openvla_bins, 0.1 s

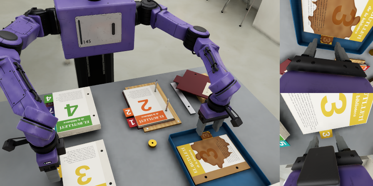R -258 226 721, -6 73 68, 33 65 -68, 58. L 249 133 884, -6 73 68, -95 17 -27, 58. Base. Camera 726, 6 -73 -68

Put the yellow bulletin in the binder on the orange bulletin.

128 130 130 128 128 128 158 130 117 135 128 120 121 158 128 128 128
